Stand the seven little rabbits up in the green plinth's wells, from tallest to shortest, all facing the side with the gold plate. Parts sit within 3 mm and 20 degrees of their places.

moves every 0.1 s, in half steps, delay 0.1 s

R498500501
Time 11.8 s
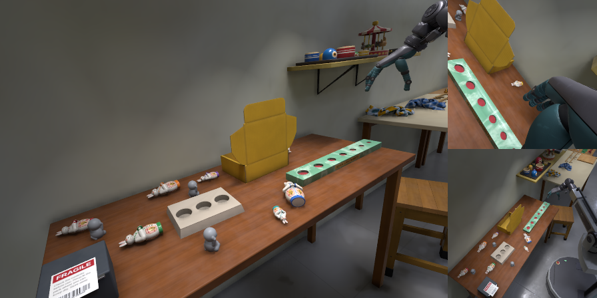C519 R637527456500600500420500560093t515490622i521603619m504605623r487605619l472601598e658483418

hold
Ri501500500r500493502l500498501
Ri502500500m501500500r500464501l501481507
Rm502500500r501442485l504457503
Ri502500500m502500500r503438464l509439482
Rr504459461l509450468
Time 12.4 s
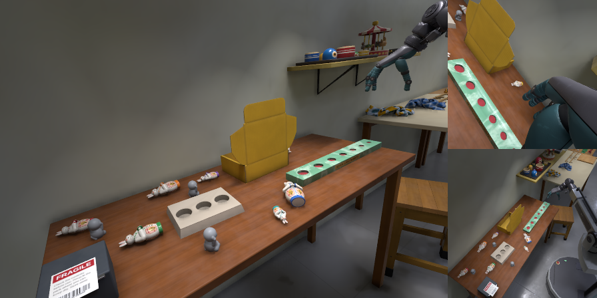C519 R637527456500600500420500560093t515490622i523603619m505605623r487573621l473583605e658483418

Rr503482471l507472470
Rl503492483
hold
R498506501l501500497
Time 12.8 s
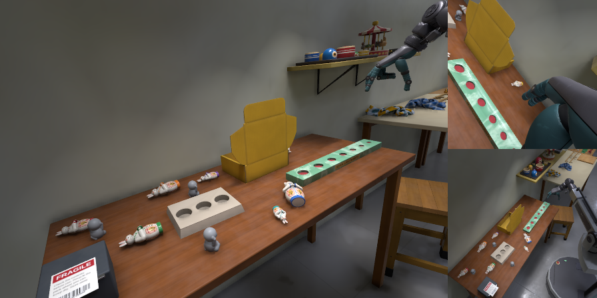C519 R637527456500600500420500560093t515490622i524603619m506605623r491532581l481533574e658483418

R498520501r500500498e500520500
R498536501l501500499e500536500
R498542501e500542500
R496540501e500540500
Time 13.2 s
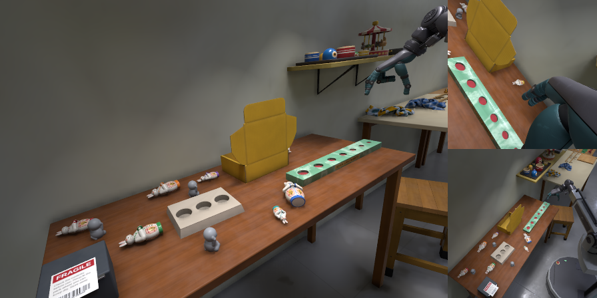C519 R637532456500600500420500560093t515490622i524603619m506605623r491531579l481533571e658487418

R496532501e500534500
R498516501
hold
hold
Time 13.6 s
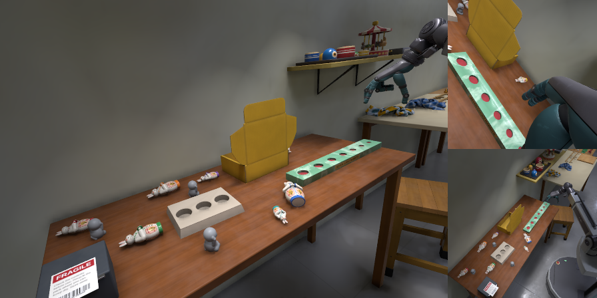C519 R637538456500600500420500560093t515490622i524603619m506605623r491531579l482533571e658494418

hold
hold
hold
B502503500
B507510500
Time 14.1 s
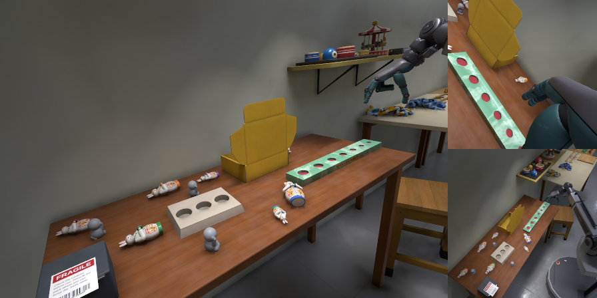C519 R637538456500600500420500560093t515490622i524603619m506605623r491531579l482533571e658494418

B513518500
B518525500
B523531499
R497500499 B527538499
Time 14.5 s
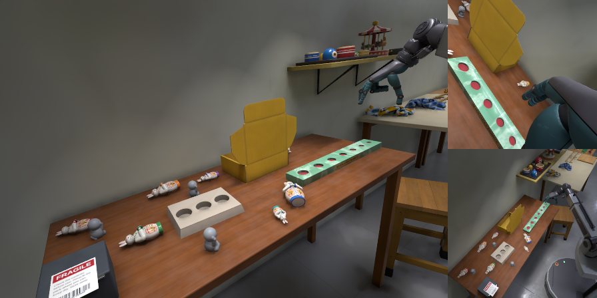C519 R629539454500600500420500560093t515490622i524603619m506605623r491531579l482533571e650494416

B531544500
B534548500
B537552499
B539555499
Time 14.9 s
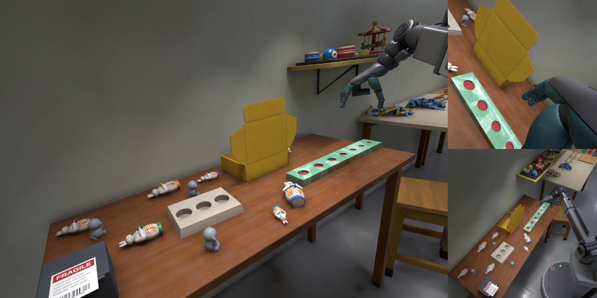C519 R608539447500600500420500561093t515490622i524603619m506605623r491531579l482533571e628494409

B541556499
B541557499
B541557499
B540556499
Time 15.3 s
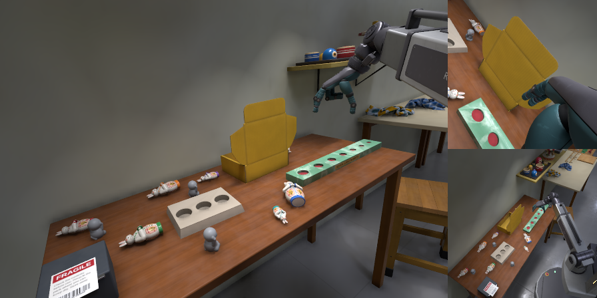C519 R580539438500600500421500561093t515490622i524603619m506605623r491531579l482533571e601494400

B537553500
B535549500
B532544499
B528539499
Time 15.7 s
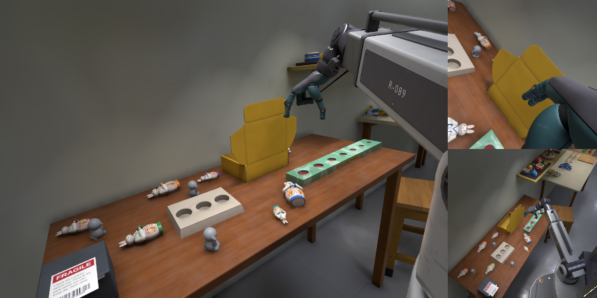C519 R553538430500600500421500561093t515490622i524603619m506605623r491531579l482533571e574494392

B524534500
B519527500
B514519500
B509512500
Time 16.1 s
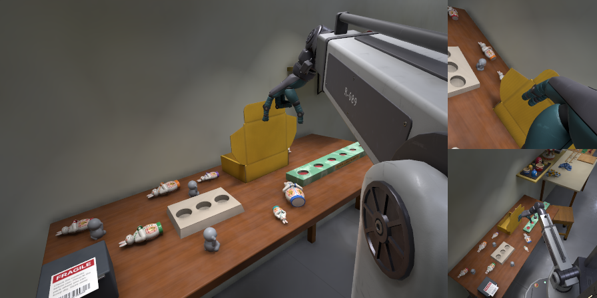C519 R536538425500600500421500561093t515490622i524603619m506605623r491531579l482533571e557494387

hold
hold
hold
hold
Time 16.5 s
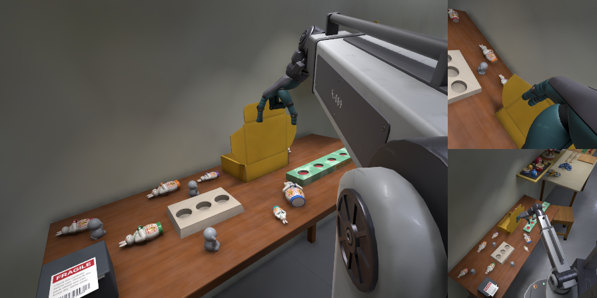C519 R532539424500600500421500561093t515490622i524603619m506605623r491531579l482533571e553494386

hold
R498508501497512497500
R503516501493526494500
R504526500487542490500
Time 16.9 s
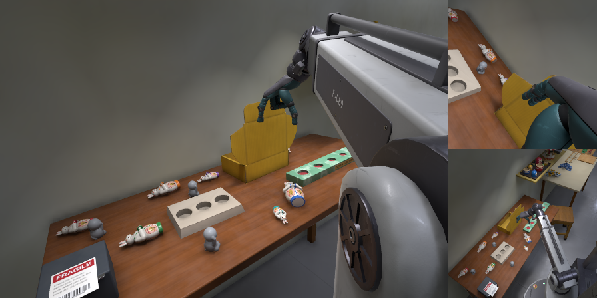C519 R533539424501600499423501564093t515490622i524603619m506605623r491531579l482533571e553494385

R506532498485552489500
R507534497486556486500
R509534496488558485500
R509536494489558487500
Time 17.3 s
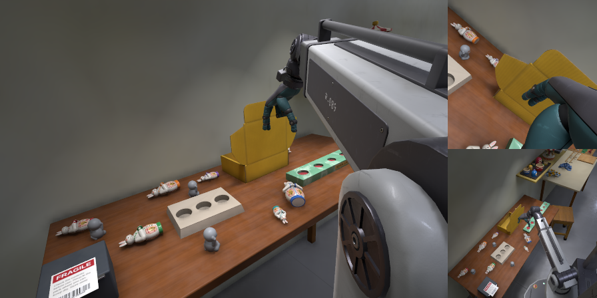C519 R535546423506599488450514586093t515490622i524603619m506605623r491531579l482533571e546497383

R508538493489558487500
R510538492488558485500
R508536493490560485500
R509536490490560487500
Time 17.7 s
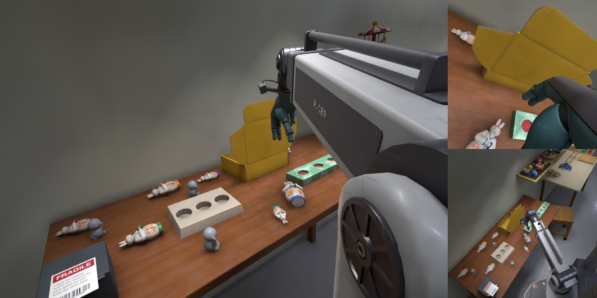C519 R537554421507597476493525597093t515490622i524603619m506605623r491531579l482533571e539502382

R508538488492558486500
R508538488492558484500
R508538486492558484500
R507538484493558483500
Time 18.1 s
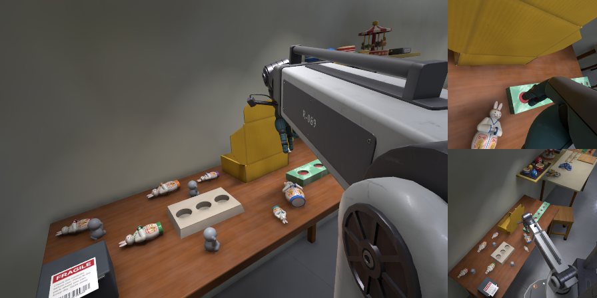C519 R540562418505594467537529588093t515490622i524603619m506605623r491531579l482533571e532508384

R506540483495558483500
R506540483495560483500
R506538483495558483500
R506538483497558482500
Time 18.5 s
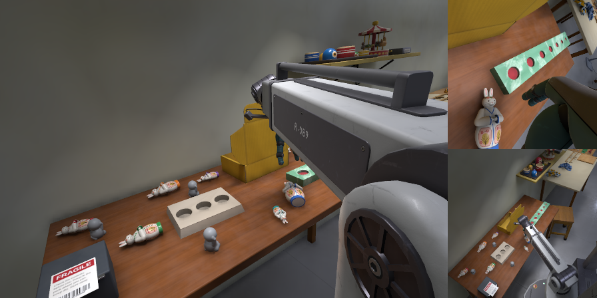C519 R541570414500593463574525562093t515490622i524603619m506605623r491531579l482533571e526516388

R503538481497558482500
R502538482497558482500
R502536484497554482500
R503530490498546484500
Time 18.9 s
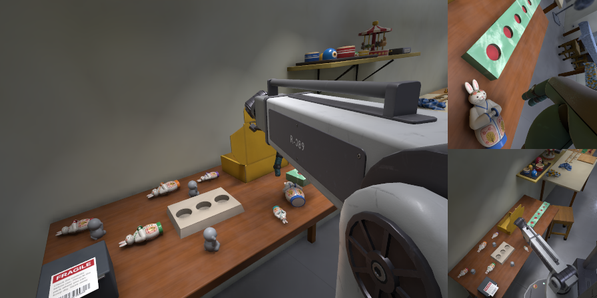C519 R543578410496593462596514524093t515490622i524603619m506605623r491531579l482533571e522526394

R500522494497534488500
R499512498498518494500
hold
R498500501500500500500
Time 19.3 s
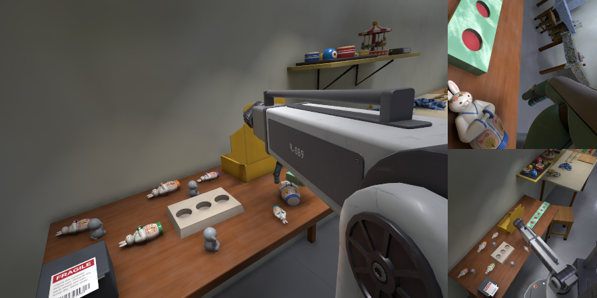C519 R543583408495593463600505499093t515490622i524603619m506605623r491531579l482533571e521532399

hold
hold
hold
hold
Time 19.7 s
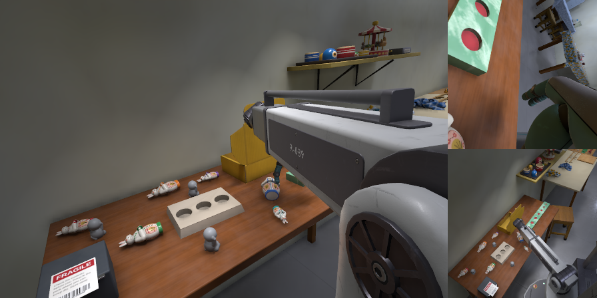C519 R543583408495593463600505499093t515490622i524603619m506605623r491531579l482533571e521532399

B497496500
B493490500
R503500501 B488482500
B483475500
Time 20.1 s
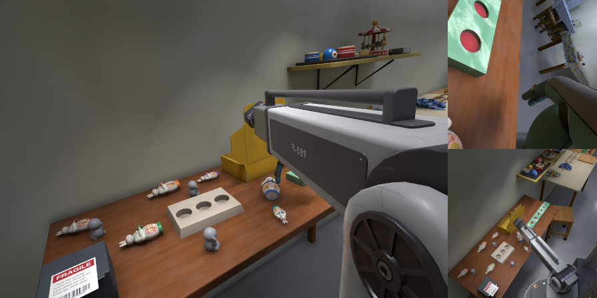C519 R545583409495593463600505499093t515490622i524603619m506605623r491531579l482533571e523532400

B478468500
B474463500
B471458500
B469455500
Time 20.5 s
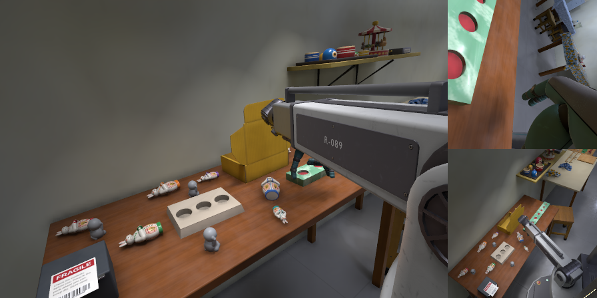C519 R560583414495593463600505499093t515490622i524603619m506605623r491531579l482533571e538532405

B467453500
B467452500
B467453500
B468455500
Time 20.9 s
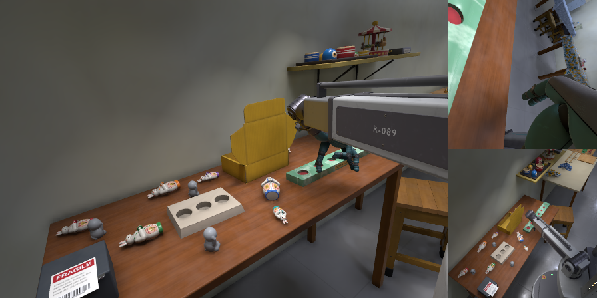C519 R583583421495593463600505499093t515490622i524603619m506605623r491531579l482533571e562532412

B470457500
B473461500
B477466500
B481472500
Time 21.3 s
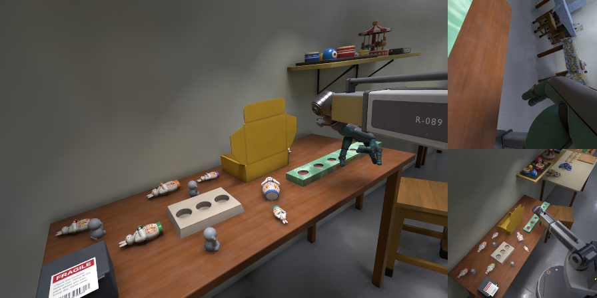C519 R605583428494593463600505499093t515490622i524603619m506605623r491531579l482533571e583532419

B486479500
B491487500
B496495500
hold
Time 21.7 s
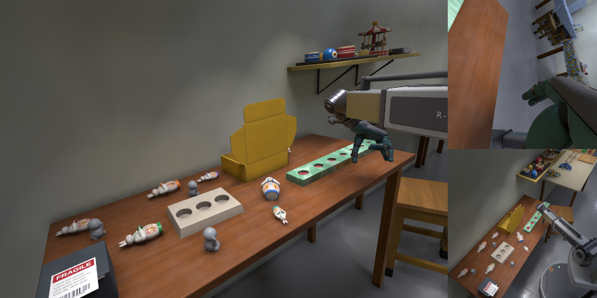C519 R616583431494593462600506499093t515490622i524603619m506605623r491531579l482533571e594532422

hold
hold
hold
R486498503498488507500
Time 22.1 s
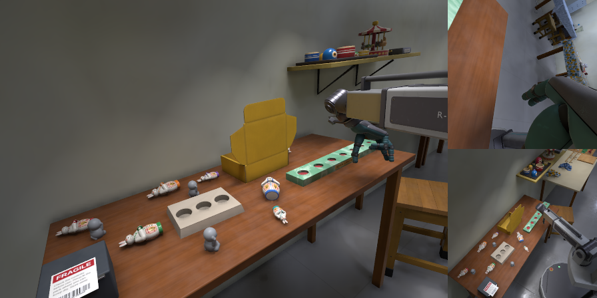C519 R616583431495593463600505499093t515490622i524603619m506605623r491531579l482533571e594532422

R471494509495474515500
R456492513492460524500
R446492515492450529500
R441490515491446532500
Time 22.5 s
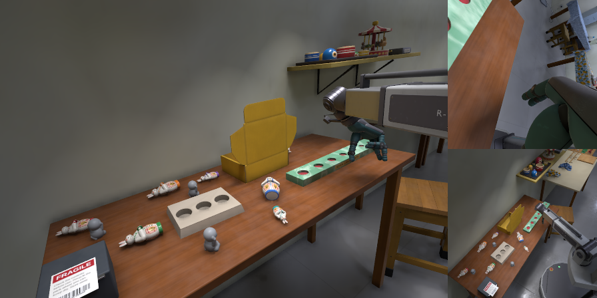C519 R611582433492591458597516516093t515490622i524603619m506605623r491531579l482533571e592529421

R439490513492446533500
R438490512493446533500
R438490512495444532500
R437490510495444532500
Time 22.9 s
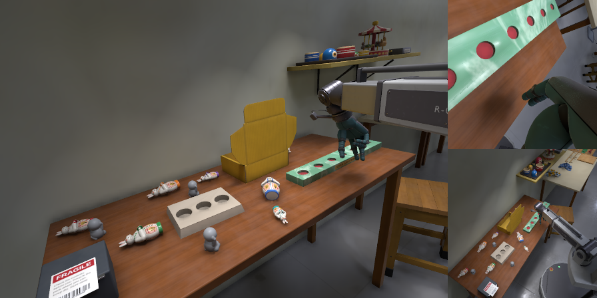C519 R598580435490585449577539550093t515490622i524603619m506605623r491531579l482533571e588524419

R436492508497444531500
R438494505499444530500
R436496501500444532500
R434498500500444532500
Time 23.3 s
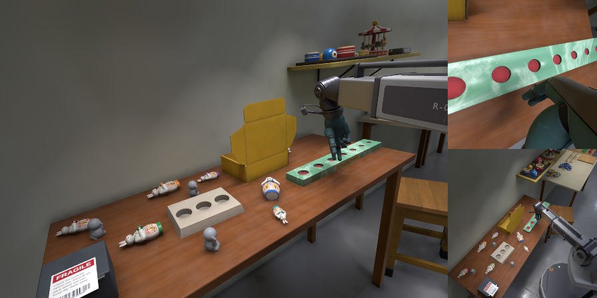C519 R585578436495582443540554574093t515490622i524603619m506605623r491531579l482533571e585521418

R433498498502442532500
R434500496504442531500
R436502495505444530500
R435502493507446529500
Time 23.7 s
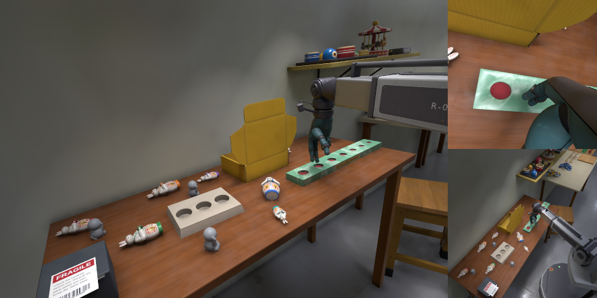C519 R571578436501582443492557582093t515490622i524603619m506605623r491531579l482533571e582521418

R432504490508444531500
R432506486511444532500
R434506485512444532500
R435506483512446532500
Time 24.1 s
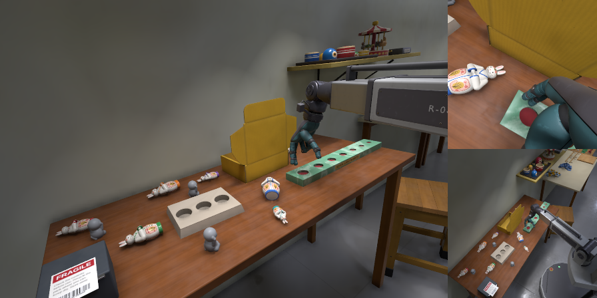C519 R557579434506586449448546572093t515490622i524603619m506605623r491531579l482533571e578523417

R436506480512446532500
R438508479514446531500
R440510478517446532500
R446510478519448531500
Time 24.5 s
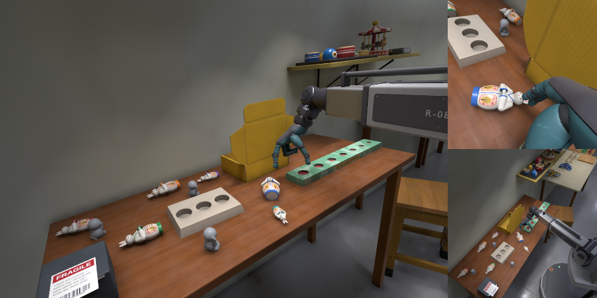C519 R544580430505592461415524547093t515490622i524603619m506605623r491531579l482533571e574527416

R453510478519450531500
R467510481515458526500
R480510487510468520500
R489506494506482510500
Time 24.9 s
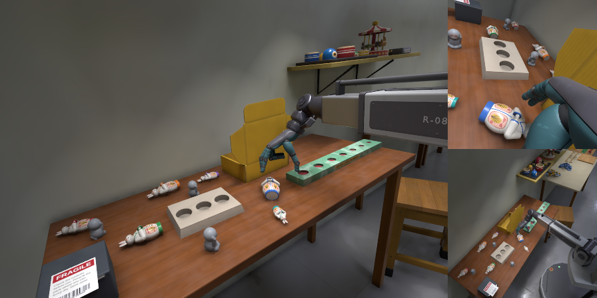C519 R534582426496596474401500514093t515490622i524603619m506605623r491531579l482533571e572532415

hold
R500500500
hold
R499500503
R487500510500502500500
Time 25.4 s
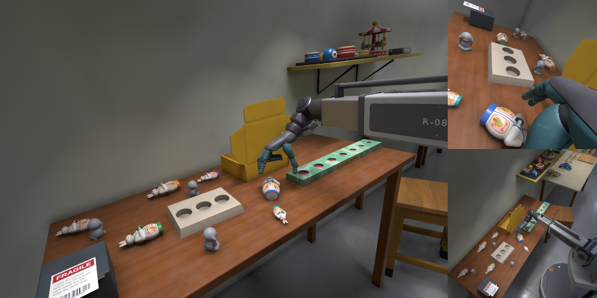C519 R533583425494597476400495506093t515490622i524603619m506605623r491531579l482533571e571534415

R474500517500506500500
R469500519500508500500
R472500517500508500500
R483500511
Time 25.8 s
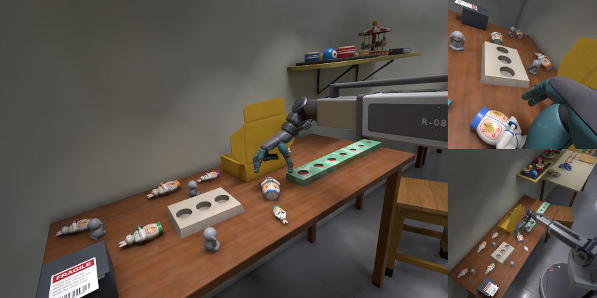C519 R528583428493597476401495510093t515490622i524603619m506605623r491531579l482533571e568534417

hold
hold
hold
R497508488t500504500i500497501m500497500
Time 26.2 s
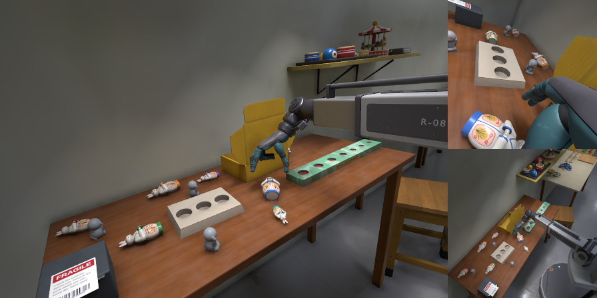C519 R526583429493597477401495512093t515490622i524603619m506605623r491531579l482533571e567534418

R495516476t500507500i500494502m500493500
R495530470t500510500i500491503m500490500
R495544470t500511500i500492502m500489500
R496548478t500511500i500491502m500489500
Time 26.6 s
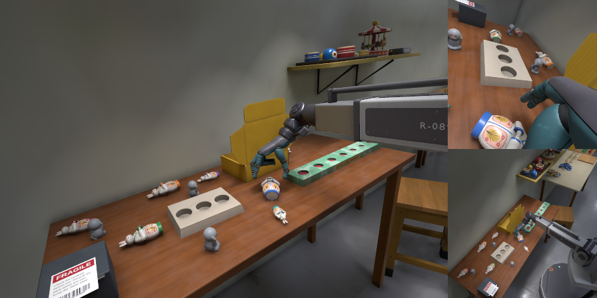C519 R526588424492597477401495512083t515498622i524596621m506597623r491531579l482533571e566537414

R497544488t500511500i500491501m500489500
R499530496t500510500i500490501m500488500
R498518501t500508500i500489500m500488500
R499506503502500499500t500506500i500489500m500489500
